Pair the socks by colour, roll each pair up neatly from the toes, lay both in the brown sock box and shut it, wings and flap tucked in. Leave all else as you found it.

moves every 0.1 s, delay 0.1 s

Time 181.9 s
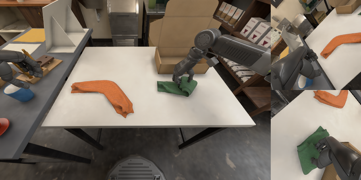C551 R567600343540592499408540502027t514526624i521568625m504567625r488566621l472568609e615547283 L412565311500600500479500402039t515480624i521426625m504427626r487426622l473424609e365549229 E500543

R512476497501502524500t501487500i500512501m500513500r500514500l501513500
R523487495502504525500t500487500i500512501m500513500r500514500l500514500
R532496495502505525500i500508500r500509500
R534498495502505525500t500496500
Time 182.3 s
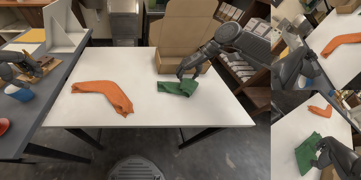C551 R572594342511599500401511506051t515514624i521580626m504580625r487580622l472583610e624551273 L412565311500600500479500402039t515480624i521426625m504427626r487426622l473424609e365549229 E500543

R534499494502505525500
R532500494502505523500
R521500496501503515500
hold
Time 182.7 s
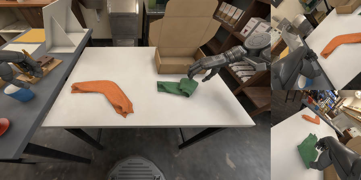C551 R584594341476597504404476513056t515511624i521582625m504582625r487583621l472585609e630556264 L412565311500600500479500402039t515480624i521426625m504427626r487426622l473424609e364549229 E500543

hold
hold
hold
hold
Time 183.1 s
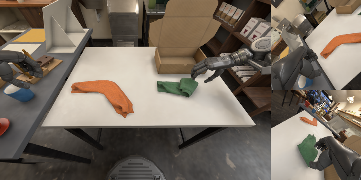C551 R584594340476597503404475513056t515511624i521582625m504582625r487583621l472585609e630557264 L412565311500600500479500402039t515480624i521426625m504427626r487426622l473424609e365549229 E500543

R500499498
hold
hold
hold
R493510494500505500500
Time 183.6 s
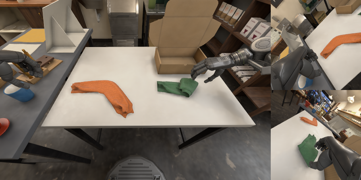C551 R584594340476597503404475513056t515511624i521582625m504582625r487583621l472585609e630556264 L412565311500600500479500402039t515480624i521426625m504427626r487426622l473424609e365549229 E500543

R487520489500510500500e510501479
R485525486500512500500
R487522489501510500500
R490521494
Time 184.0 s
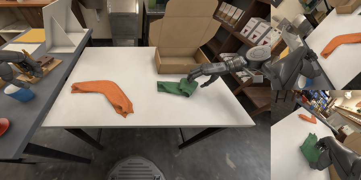C551 R579602337477597506406476525056t515511624i521582625m504582625r487583621l472585609e634557256 L412565311500600500479500402039t515480624i521426625m504427626r487426622l473424609e365549229 E500543

R494517498500502501500t500504500i500497500m500497500r500497500l500498500
R497510500500501502500t500506500i500495500m500495500r500495500l500496500
R498503500501500502500t500506500i500495500m500495500r500495500l500496500
R498500500501500503500t500505500i500495500m500495500r500495500l500496500
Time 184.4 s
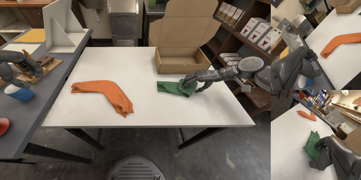C551 R577608336475597507408474528049t515515624i521579625m504579625r487579622l472582609e634559255 L412565311500600500479500402039t515480624i521426625m504427626r487426622l473424609e365549229 E500543

R498500500501500503500t500504500i500495500m500495500r500495500l500496500
R498500500501500503500t500504500i500495500m500495500r500495500l500496500
R498500501501500503500t500504500i500495500m500495500r500495500l500496500
R498500501501500503500t500504500i500495500m500495500r500495500l500496500
